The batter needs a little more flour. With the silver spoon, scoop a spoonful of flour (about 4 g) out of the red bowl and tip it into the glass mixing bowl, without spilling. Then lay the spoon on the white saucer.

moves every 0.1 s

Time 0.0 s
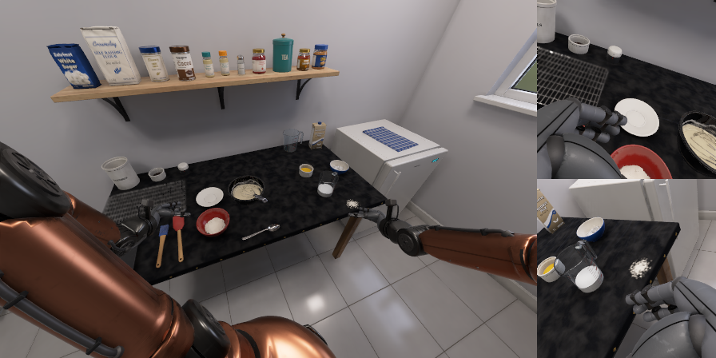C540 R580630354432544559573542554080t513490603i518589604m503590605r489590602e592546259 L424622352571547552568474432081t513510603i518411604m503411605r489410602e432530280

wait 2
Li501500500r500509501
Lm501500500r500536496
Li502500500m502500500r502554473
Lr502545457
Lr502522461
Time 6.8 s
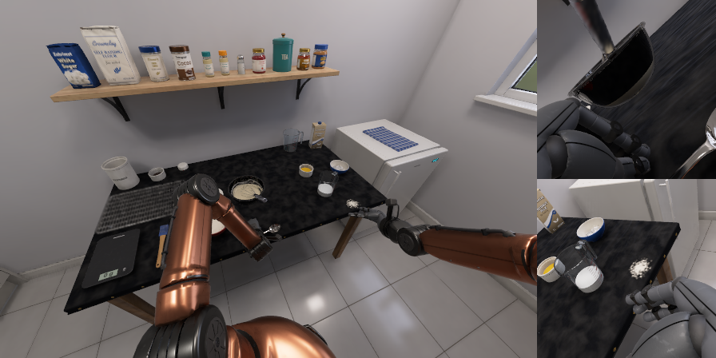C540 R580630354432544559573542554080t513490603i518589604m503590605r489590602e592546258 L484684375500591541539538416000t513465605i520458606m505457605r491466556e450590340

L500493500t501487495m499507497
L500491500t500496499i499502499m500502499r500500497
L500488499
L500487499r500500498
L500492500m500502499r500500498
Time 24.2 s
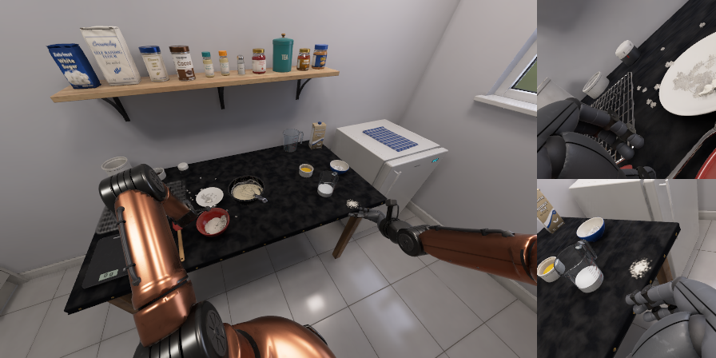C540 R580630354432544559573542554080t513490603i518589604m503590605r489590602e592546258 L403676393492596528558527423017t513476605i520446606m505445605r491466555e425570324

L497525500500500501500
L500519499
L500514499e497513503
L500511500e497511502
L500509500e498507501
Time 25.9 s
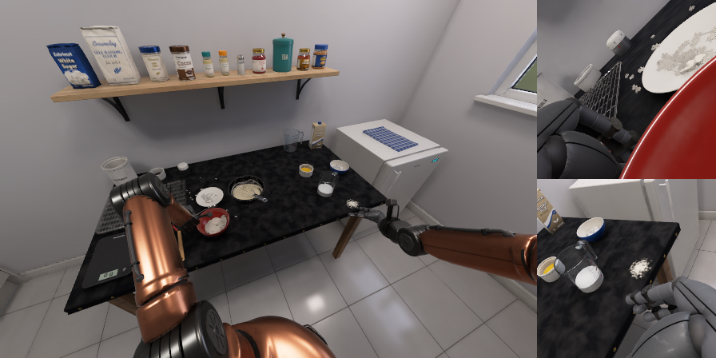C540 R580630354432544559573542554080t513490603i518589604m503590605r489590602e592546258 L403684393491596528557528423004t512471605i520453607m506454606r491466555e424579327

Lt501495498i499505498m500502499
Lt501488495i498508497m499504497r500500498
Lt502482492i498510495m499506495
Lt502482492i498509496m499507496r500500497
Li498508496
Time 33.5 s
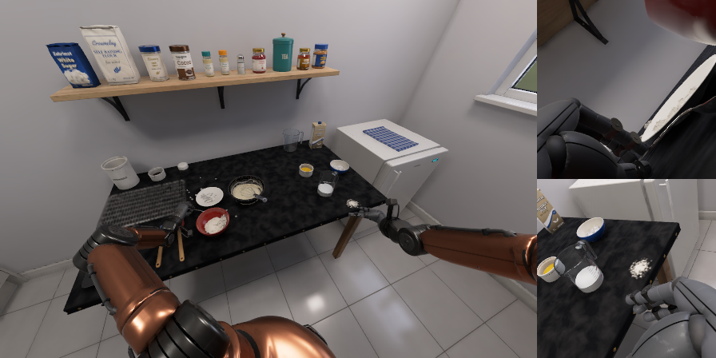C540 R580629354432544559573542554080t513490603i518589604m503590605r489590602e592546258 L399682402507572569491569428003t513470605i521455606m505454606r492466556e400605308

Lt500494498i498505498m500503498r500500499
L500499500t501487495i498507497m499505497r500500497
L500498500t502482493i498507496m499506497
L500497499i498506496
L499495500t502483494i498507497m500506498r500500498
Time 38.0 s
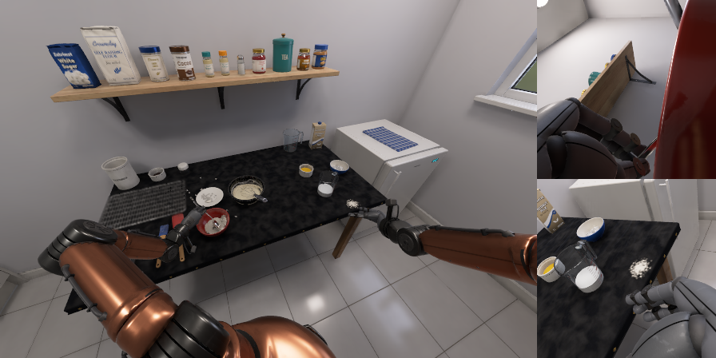C540 R580630354432544559573542554080t513490603i518589604m503590605r489590602e592546259 L424664385508545589441574467000t513467604i519457605m505456605r492464547e396593303

L506500508500506487500
L504499508500506486500
L502498507500505485500
L500498506499504484500
L499498506496504484500
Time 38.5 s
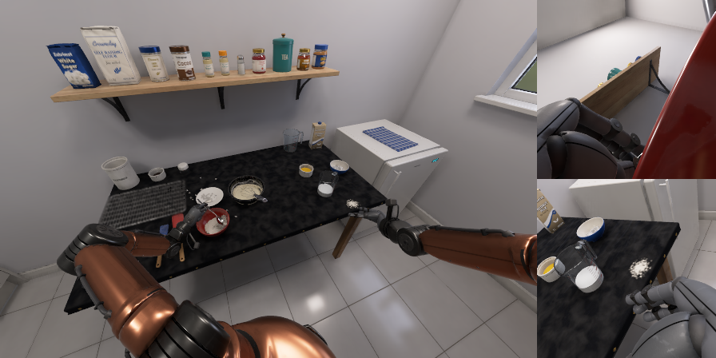C540 R580630354432544559573542554080t513490603i518589604m503590605r489590602e592546259 L427663389528541587461587472000t513467604i519457605m505456605r492464547e397601306

L495497505494503483500e499508498
L492495503493501483500
L491490500492499484500
L493485498492497486500
L495483497493495490500
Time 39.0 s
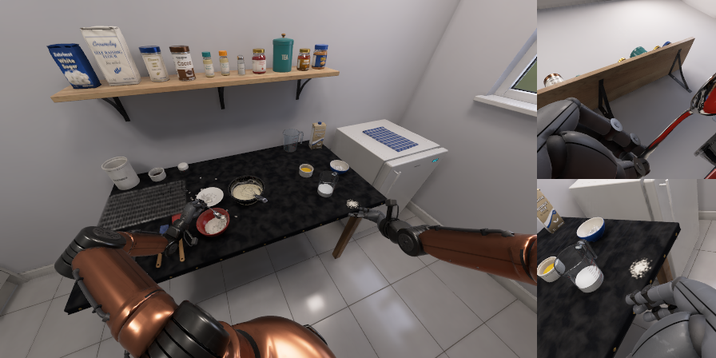C540 R580630354432544559573542554080t513490603i518589604m503590605r489590602e593546259 L424659390542541581488591460000t513467604i519457605m505456605r492464547e396600304

L497485496495495494500
L498491497498497497500
hold
hold
hold
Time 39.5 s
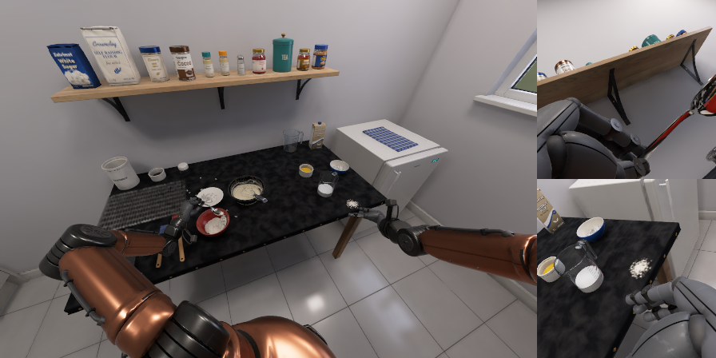C540 R580630354432544559573542554080t513490603i518589604m503590605r489590602e593546259 L423655389540543581495589455000t513467604i519457605m505456605r492464547e395595302

hold
hold
hold
L496499493499495501500
L491498486499489502500
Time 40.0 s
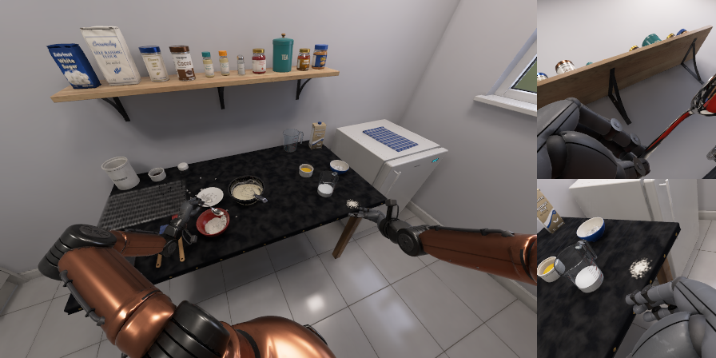C540 R580630354432544559573542554080t513490603i518589604m503590605r489590602e592546258 L422655388538543582496589455000t513467604i519457605m505456605r492464547e395595301

L488497480499485504500
L488497478498483505500
L489496478498483505500
L490496479497483506500
L491496479497483507500
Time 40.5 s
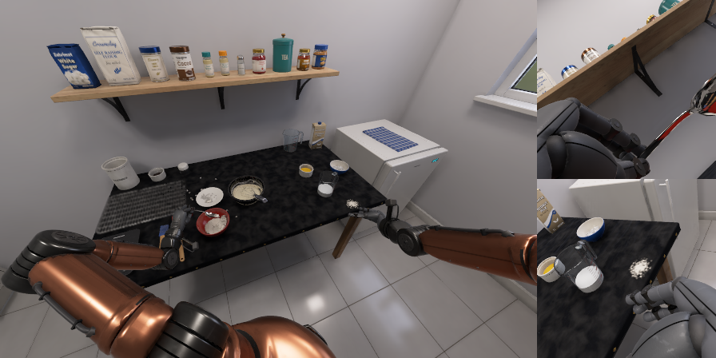C540 R580630354432544559573542554080t513490603i518589604m503590605r489590602e593546259 L414654377506548587503587451000t513467604i519457605m505456605r492464547e392588293

L493497480496484507500
L495497481496484508500
L497496483495485509500
L499497485494486509500e500495498
L501497487494487510500
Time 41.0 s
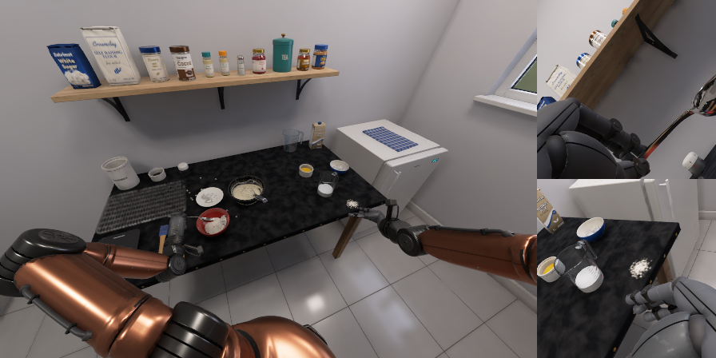C540 R580630354432544559573542554080t513490603i518589604m503590605r489590602e592546259 L411652367473554580504583445000t513467604i519457605m505456605r492464547e392584291

L502498489493487511500
L504498492492488512500
L506499495491490513500
L508500498490492513500
L510502501490493513500
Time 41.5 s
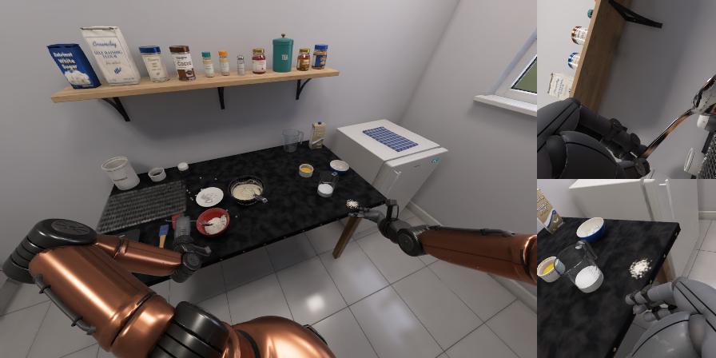C540 R580630354432544559573542554080t513490603i518589604m503590605r489590602e592546259 L412652362445555563498574433000t513467604i519457605m505456605r492464547e395583298

L510506503491495514500m499508496
L509513503492496512500
L507520502494497509500
L504523503
L502522505m501507497e500524505
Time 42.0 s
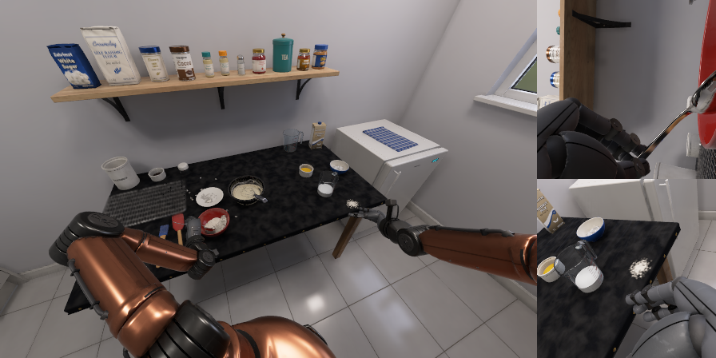C540 R580630354432544559573542554080t513490603i518589604m503590605r489590602e592546259 L416660363431551552490564424000t513467604i519457605m504456605r492464547e399592307

L504515508501501500500
L507507511502502500500
L509503512503503500500
L509501511504503501500m498508495
L508500511505504501500
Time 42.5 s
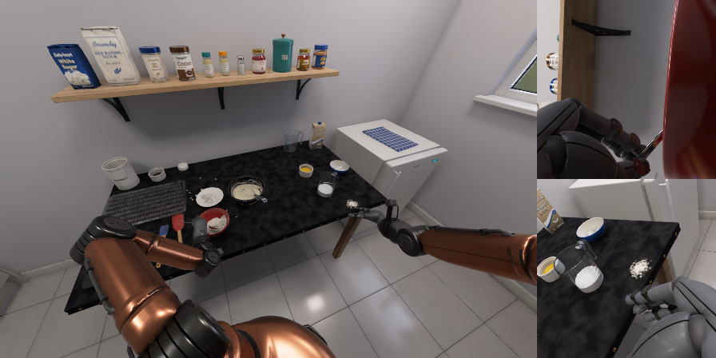C540 R580630354432544559573542554080t513490603i518589604m503590605r489590602e592546259 L420665369432548556487567427000t513467604i519457605m506456605r492464547e401600311

L507499512505505499500
L504500512506505496500t502486495m500507497
L502500511507505494500
L499500510509505492500
L498499509510506491500
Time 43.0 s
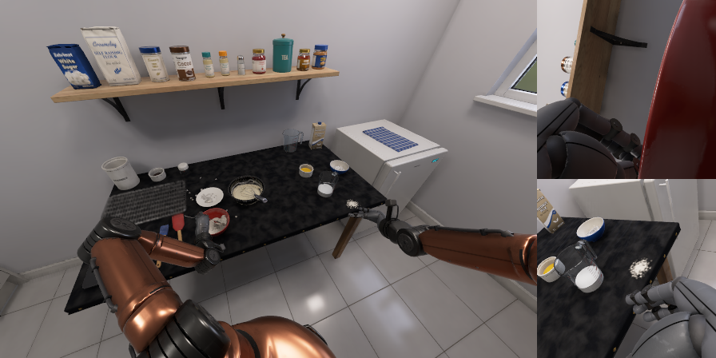C540 R580630354432544559573542554080t513490603i518589604m503590605r489590602e592546259 L422665376442545568486577438000t512467604i519457605m505456605r492464547e402602311

L498498507510506491500
L497497506510505490500
L495497505510504488500e493509490
L493497503510504486500
L491496498509503485500
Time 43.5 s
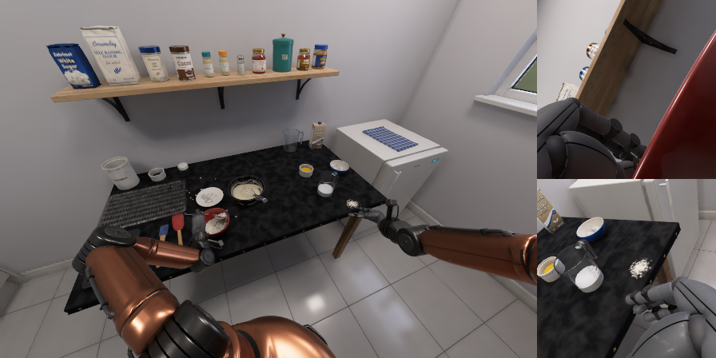C540 R580630354432544559573542554080t513490603i518589604m503590605r489590602e592546259 L420663379458541581499589455000t512467604i519457605m505456605r492464547e399606307

L491494495508501484500
L493490495506500483500
L495485496505500484500
L497483498503500488500
L498485499502500492500
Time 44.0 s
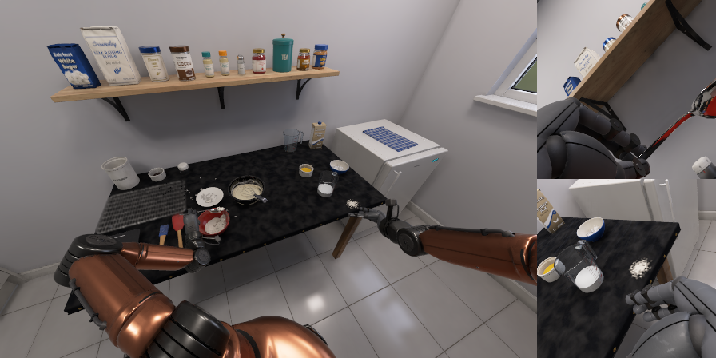C540 R580630354432544559573542554080t513490603i518589604m503590605r489590602e593546259 L417657378471542586525590464000t512467604i519458605m505456605r492464547e395604301

L499491500
hold
L500499500t503485494i499508497m500508495
hold
hold
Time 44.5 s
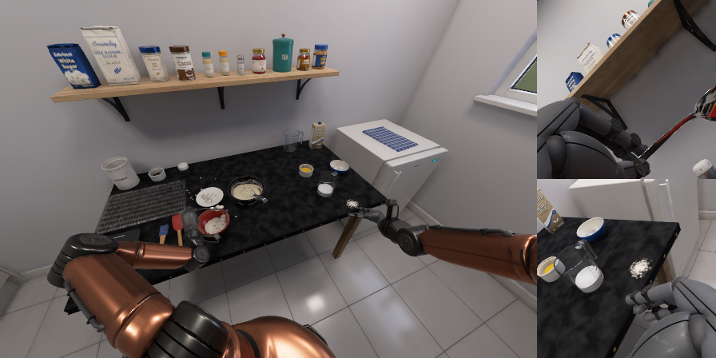C540 R580630354432544559573542554080t513490603i518589604m503590605r489590602e592546259 L417655378472542586527590465000t512467604i521458605m506456605r492464547e394602300

Li498506497m498509495
hold
hold
Li497506498m500508496
hold
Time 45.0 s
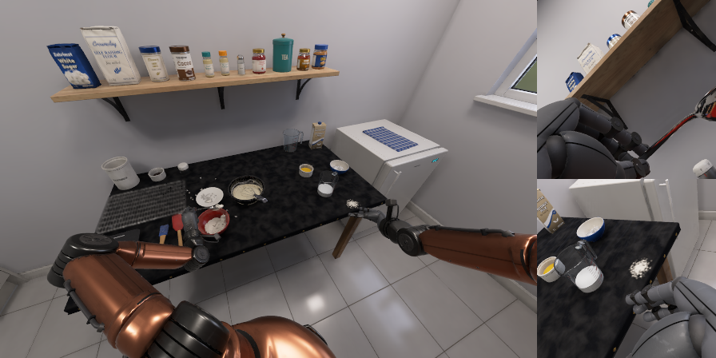C540 R580630354432544559573542554080t513490603i518589604m503590605r489590602e592546259 L417655378472542586527590465000t512467604i521458605m503456605r492464547e394602300

hold
Lt504485494i498508496
hold
hold
hold
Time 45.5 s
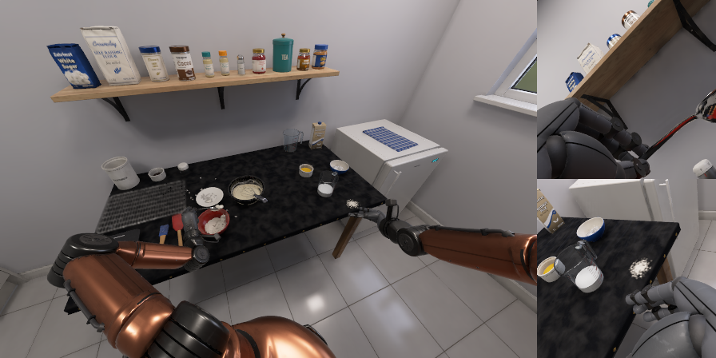C540 R580630354432544559573542554080t513490603i518589604m503590605r489590602e592546259 L417655378472542586527590465000t512467604i521458605m504456605r492464547e394602300

hold
hold
hold
hold
L500499498499499500500
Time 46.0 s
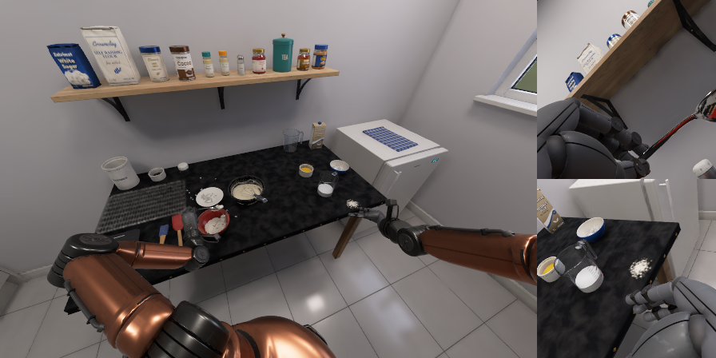C540 R580630354432544559573542554080t513490603i518589604m503590605r489590602e592546259 L417655378472542586527590465000t512467604i521458605m504456605r492464547e394602300

L499498491497496501500
L497496483495492502500
L496494478493488503500
L497494476491486504500
L499495478489486505500e499498498
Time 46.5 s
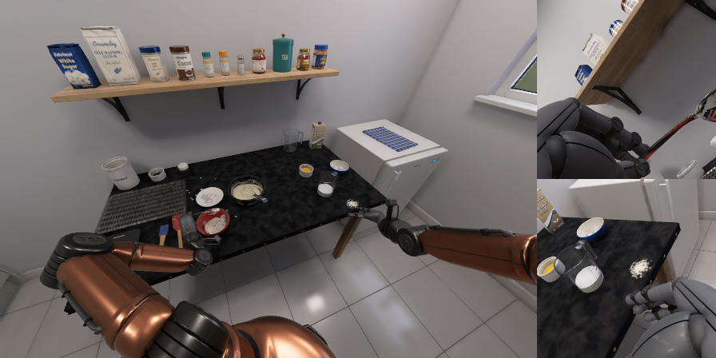C540 R580630354432544559573542554080t513490603i518589604m503590605r489590602e592546259 L415653368457550575530587460000t512467604i521458605m504456605r492464547e394599299

L499496480489487506500e501500501
L500497482489487506500e502504503
L502497486488488506500e493526485
L503498490487489506500e489550470
L502498492488490507500e494563466
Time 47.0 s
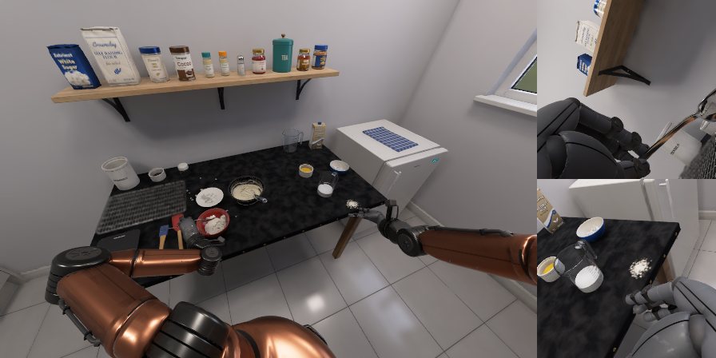C540 R580630354432544559573542554080t513490603i518589604m503590605r489590602e592546259 L415652359435558550531579448000t512467604i521458605m504456605r492464547e391610293

L504499497487492508500e504563474
L505500501486493508500e513557484
L507503504486494509500e518550494
L508506506486495510500e521542501
L507513506488496509500e519531505
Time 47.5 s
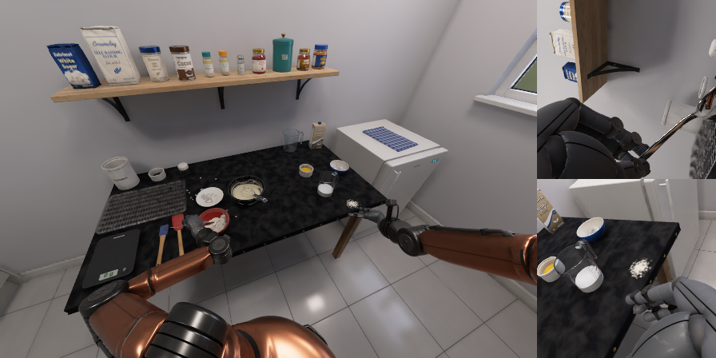C540 R580630354432544559573542554080t513490603i518589604m503590605r489590602e592546259 L418654359421556525528569433000t512467604i521458605m504456605r492464547e398640286

L506520504492497506500t504484494i496508497e515521504
L503523502496497503500e511515502
L500521502499497501500
L500514506501498501500t504485494i498510496
L502506510502498501500
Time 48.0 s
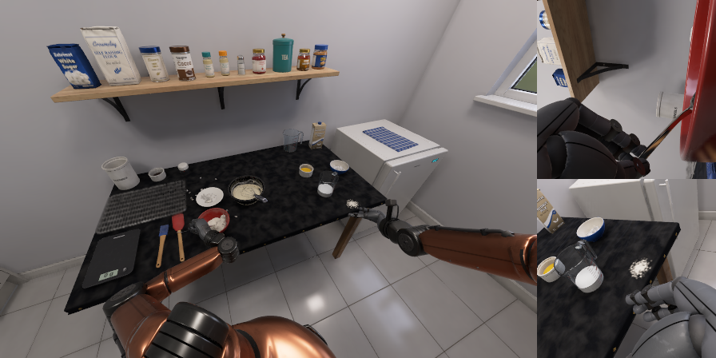C540 R580630354432544559573542554080t513490603i518589604m503590605r489590602e592546259 L419664361416553516528565430000t513467604i519457606m504456605r492464547e404648288

L504502512503499502500
L504500513505499503500
L504500511506499502500
L504501510506500501500
L503501509507500500500
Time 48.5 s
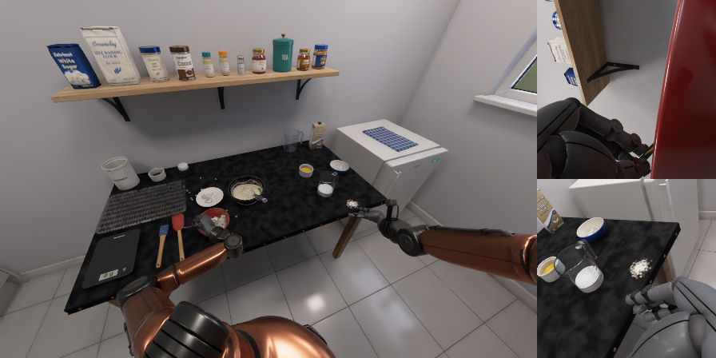C540 R580630354432544559573542554080t513490603i518589604m503590605r489590602e592546259 L421665367414548519527572436000t513467604i520458605m504456605r492464547e408649294

L502500508509500499500
L501498506510500498500e505506499
L500496505510501498500e503505498
L499496503512502498500e500503496
L499496501514503498500e499503494
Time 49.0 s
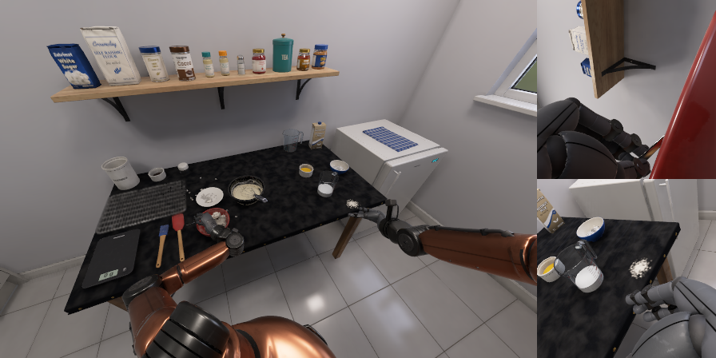C540 R580630354432544559573542554080t513490603i518589604m503590605r489590602e592546259 L421663371416546529528582451000t513467604i520458605m504456605r492464547e410651294

L497496499515503496500
L495496497516503494500
L495496493516503493500
L495496490516503492500
L495492491515502491500
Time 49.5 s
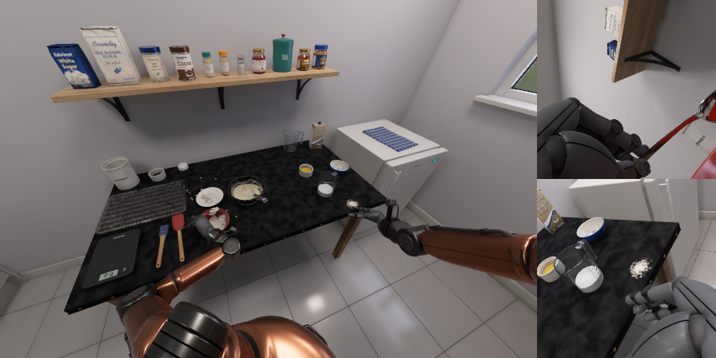C540 R580630354432544559573542554080t513490603i518589604m503590605r489590602e592546259 L419661369424544547536590475000t513467604i520458605m504456605r492464547e409653287

L496487494513501490500
L498485496510501491500e500503492
L499486498506500494500
L499492499503500497500
hold
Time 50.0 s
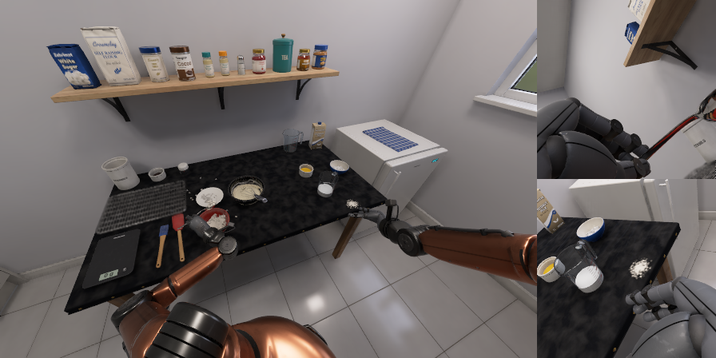C540 R580630354432544559573542554080t513490603i518589604m503590605r489590602e592546259 L418655367430546555548587488000t513467604i520458605m504456605r492464547e408654284

hold
L500499500
hold
hold
hold
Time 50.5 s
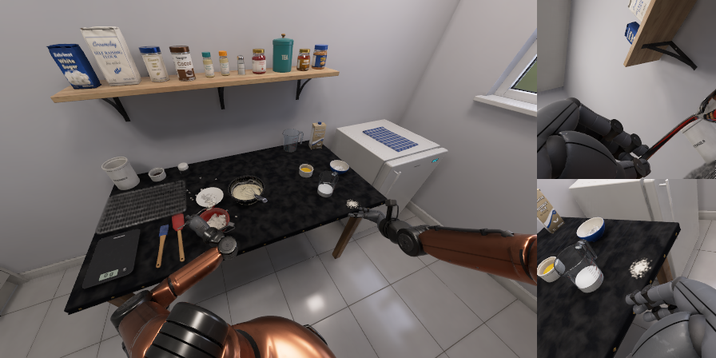C540 R580630354432544559573542554080t513490603i518589604m503590605r489590602e592546259 L418655367430546556548587488000t513467604i520458605m504456605r492464547e408654284

hold
hold
L500497506500504500500
L499494515501509501500i497510495
L499490527501515501500
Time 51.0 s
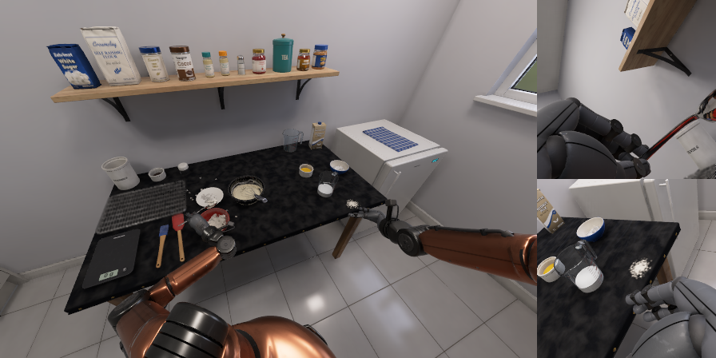C540 R580630354432544559573542554080t513490603i518589604m503590605r489590602e592546259 L418654370434545560546588486000t513468604i521458605m504456605r492464547e406652284

L501487538501521501500
L504487544501524501500e485477506
L506489547501525501500e488477509
L509491549501523501500e492477515
L511494549501522501500e497479520
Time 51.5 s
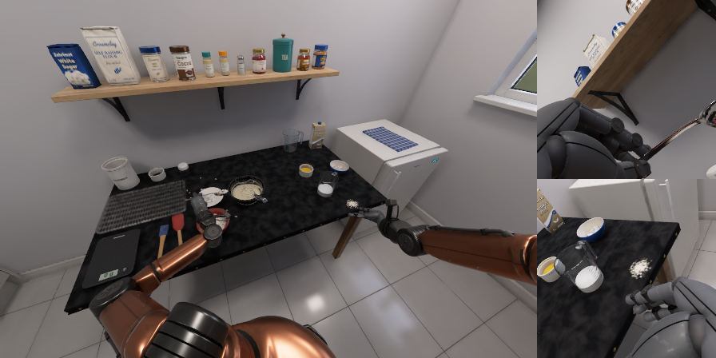C540 R580630354432544559573541554080t513490603i518589604m503590605r489590602e593546259 L422648395463543583535589470000t512468604i522460604m504456605r492464547e400640290

L513498548500520500500e501483523
L514499546500518500500e505487524
L515498545500517500500e510489528
L516498544500516501500e513490528
L517496537500513505500
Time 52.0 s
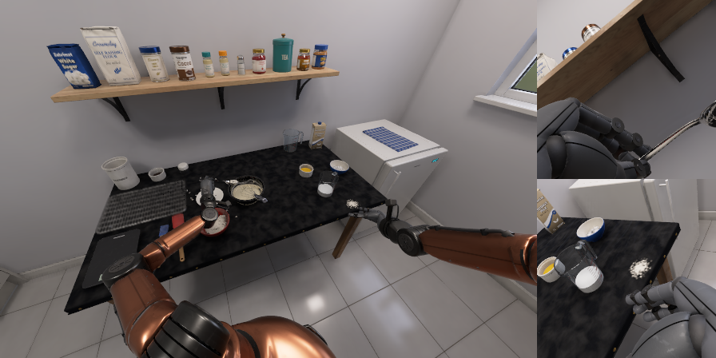C540 R580630354432544559573541554080t513490603i518589604m503590605r489590602e592546259 L430647421492542590522589460000t512468604i522460604m504456605r492464547e404633303

L516493527500509510500
L514489514499505516500
L511485503500501521500t505483493i495509496
L511485498500499524500
L513485498500499524500e498482506
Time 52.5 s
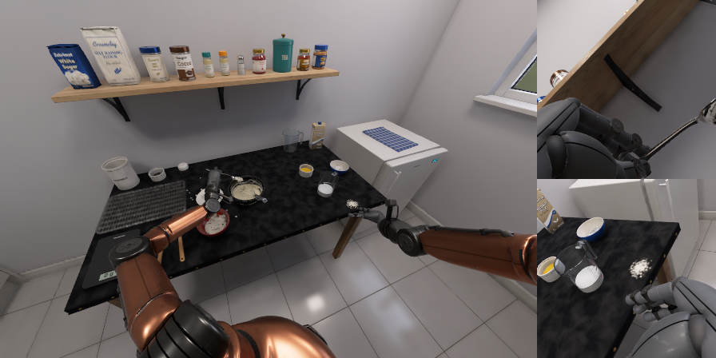C540 R580630354432544559573542554080t513490603i518589604m503590605r489590602e593546259 L437642428485540591489590459000t512468604i520459605m504456605r492464547e405623311

L515487499500499524500
L516489498501498524500
L518489497501499524500
L519490497502499524500
L520492498502499524500
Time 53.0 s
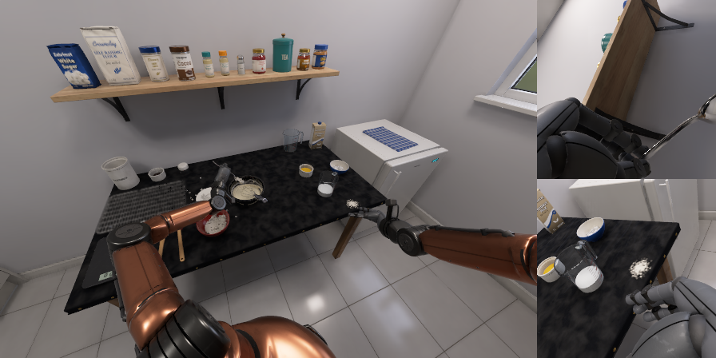C540 R580630354432544559573542554080t513490603i518589604m503590605r489590602e592546259 L446635427467527591450577460000t513468604i520459605m504456605r492464547e407613316

L521494498502500524500e506488508
L522495497503500523500
L522497497503500523500
L523499497503500524500
L523501497503500524500
